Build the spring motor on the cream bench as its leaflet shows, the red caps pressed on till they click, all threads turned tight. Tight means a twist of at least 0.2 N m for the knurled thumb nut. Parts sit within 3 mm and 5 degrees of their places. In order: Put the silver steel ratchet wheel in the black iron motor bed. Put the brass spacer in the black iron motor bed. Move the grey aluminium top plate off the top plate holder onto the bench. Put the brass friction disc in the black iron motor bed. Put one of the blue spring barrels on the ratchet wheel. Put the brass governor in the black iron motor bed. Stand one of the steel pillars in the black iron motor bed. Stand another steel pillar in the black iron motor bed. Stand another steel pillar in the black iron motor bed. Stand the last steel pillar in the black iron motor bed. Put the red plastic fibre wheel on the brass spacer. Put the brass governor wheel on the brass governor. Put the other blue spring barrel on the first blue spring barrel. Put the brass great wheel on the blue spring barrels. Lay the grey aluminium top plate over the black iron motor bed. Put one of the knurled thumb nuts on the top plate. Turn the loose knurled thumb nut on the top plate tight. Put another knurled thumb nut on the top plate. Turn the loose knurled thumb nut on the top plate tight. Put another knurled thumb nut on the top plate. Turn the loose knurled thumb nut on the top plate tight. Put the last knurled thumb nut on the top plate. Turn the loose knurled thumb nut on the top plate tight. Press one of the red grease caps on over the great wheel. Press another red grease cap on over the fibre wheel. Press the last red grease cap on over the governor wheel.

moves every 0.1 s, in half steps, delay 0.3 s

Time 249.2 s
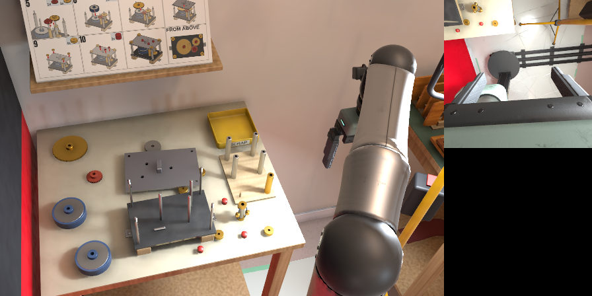C548 R574683407500600500597500525110e544627322

hold
R490504500
R476512499502498500500
R455522501506496501500
R432532503508494502500
R413540505509494504500
R401546505513492505500
R397548504515490505500
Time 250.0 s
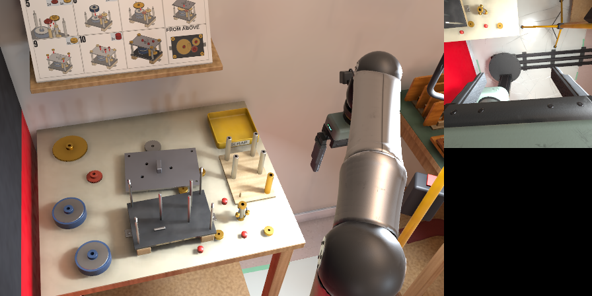C548 R566686408500600503596500527110e544627319

R395548504515488505500
R395546506515488507500
R395546504517488507500
R397548504517490507500
R397548504515490507500
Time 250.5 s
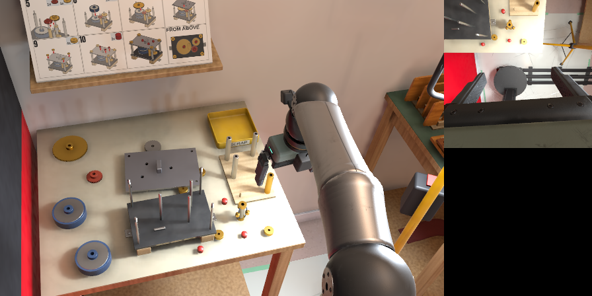C548 R538700409495599515593500535110e545626311

R401544505513490507500
R414538503511492506500
R428534502509494506500
R440528503506496503500
R455520499504496503500
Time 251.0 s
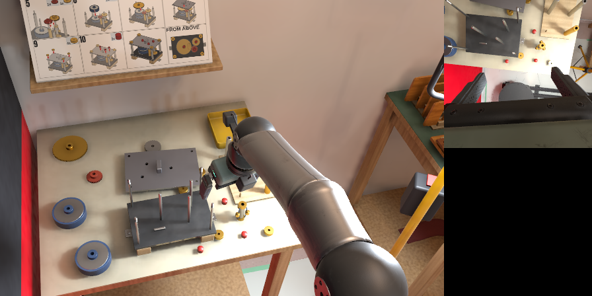C548 R510712410487595528590500544110e543626311

R471512500
R485506501
hold
hold
R498502498502500500500
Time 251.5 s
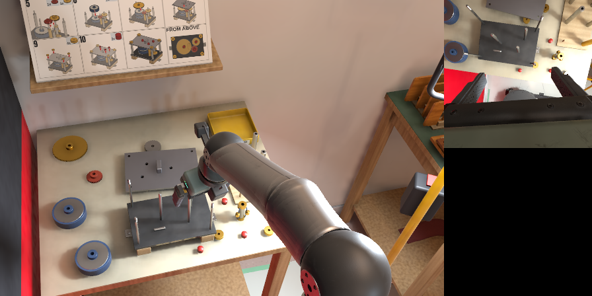C548 R498718410483594531588500547110e539626315

R491514494504502501500
R480530488506506503500
R466552477509512504500
R455568471513518505500
R458562473513518505500
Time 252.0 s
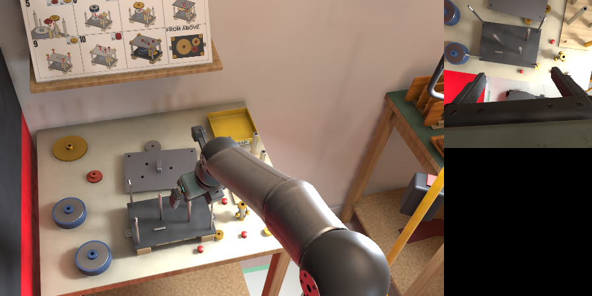C548 R496721409483593533589500546110e539626315

R469548482513514505500
R474540485511512504500
R474540485509512506500
R478540488509514504500
R484540489510514502500
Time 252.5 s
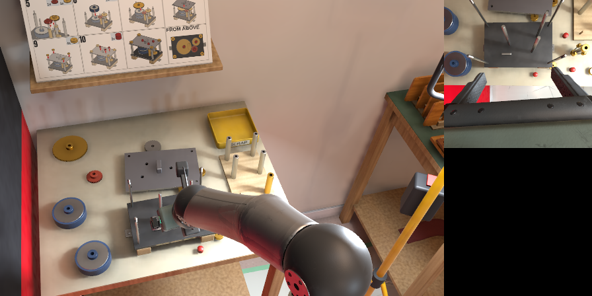C548 R486736403485587546594499533110e534627318

R483540491512512502500e445510501
R487542491511512504500
R485540491509512504500
R487544493512514502500e449518523
R487564493516518501500e433532542
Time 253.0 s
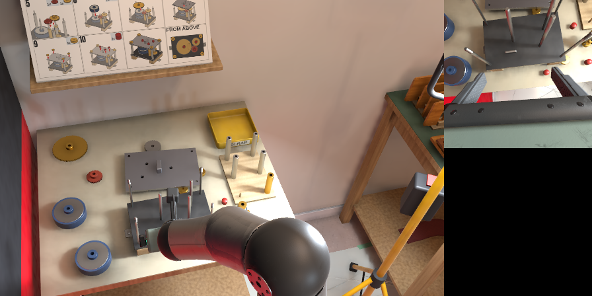C548 R480748400488582556598499521110e523629321

R487580495516520503500e411548550
R491578496514516503500
R496562497512512502500
R500544500508508502500
R500528500504504501500
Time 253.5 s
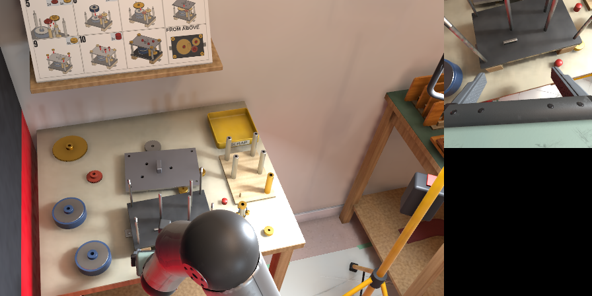C548 R477765398496574567600499506110e504637328

R500514498
hold
R500500500
hold
R500496500
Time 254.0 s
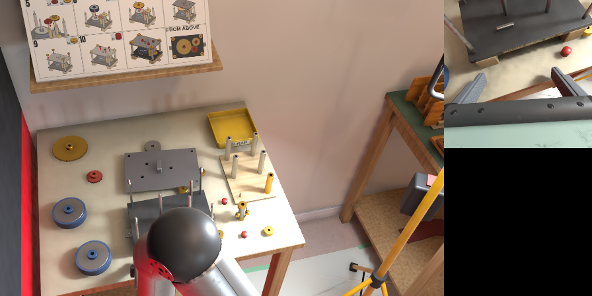C548 R477774397499571571600500501110e492646335

R500482500500502500500
R500462500500502500460
R500434500500500500460
R502410500500500500460
R502394502498500500477
R499388506498498500500
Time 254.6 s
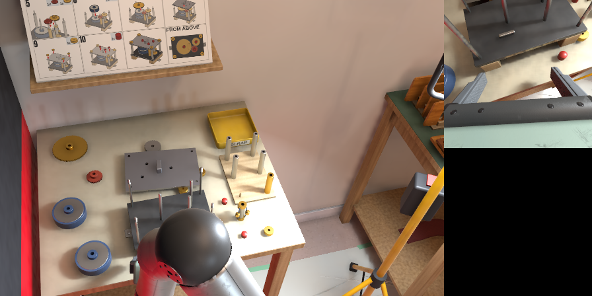C548 R477770398500571571600500500108e495643332

R497394516498496500500
R494404529498496500500
R491426547496496499500
R490448563496494499500
R486474583496494499500
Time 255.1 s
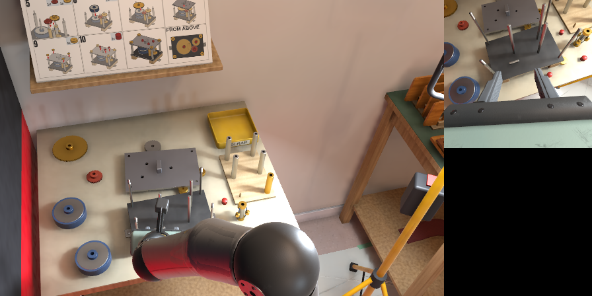C548 R476739400498572570600500502054e520630319

R485498597496494499500
R483520607496492499500
R483532609496492499500
R483540609496492499500
R483544607496490499500
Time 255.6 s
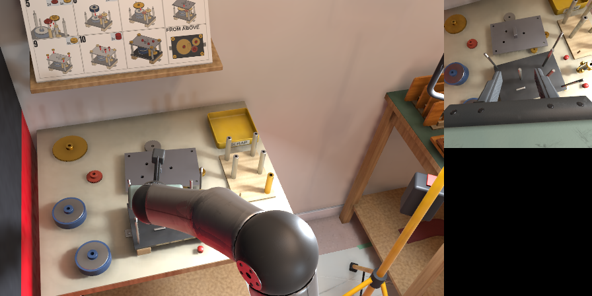C548 R472730422495575566600500507054e521630324

R483546607494490499500
R483546607494492499500
R483546609496492501500
R483546607496492501500
R483546607496492499500
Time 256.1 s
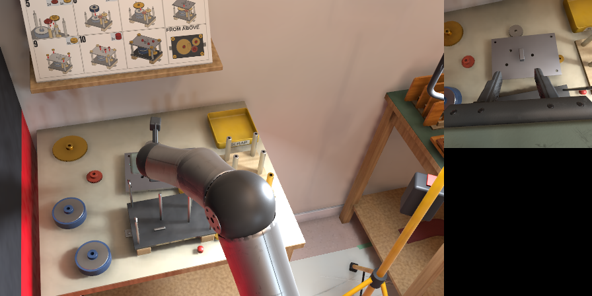C548 R468742452491578562599499515054e511642349

R482548604496492499500
R486550593496494499500
R488550581498496500500
R488548561500496500500
R492546541500496500500
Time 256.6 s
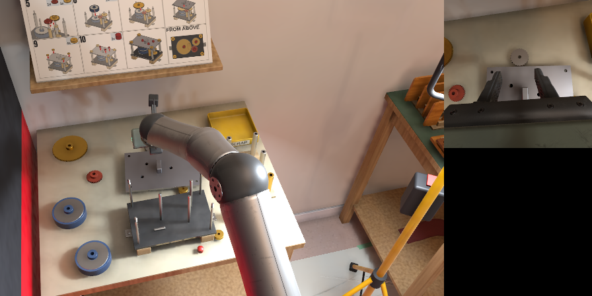C548 R463754481487581557598500522054e513664377

R496536522
R496526507
R498512500
hold
hold
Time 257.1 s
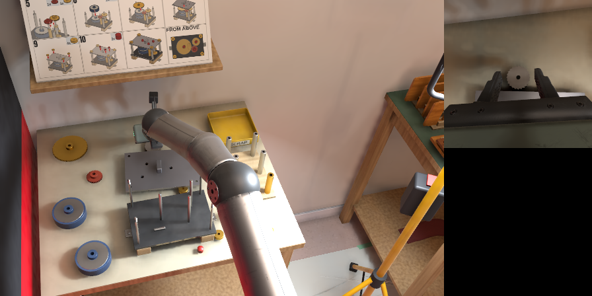C548 R461765494486582556597500524054e513684389

hold
R498512502498500500504
R498524502
R499530504
R500530502
R500526500
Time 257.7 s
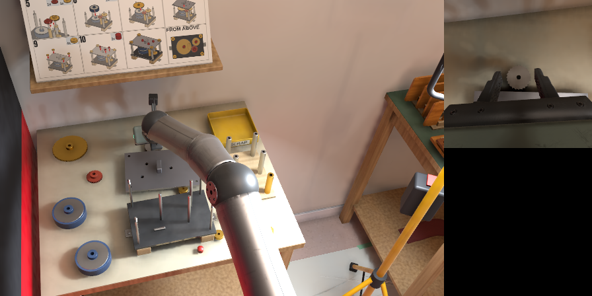C548 R461768494486582556597500525058e512686389

R498516500
R500508500
hold
hold
R500500500500500500460
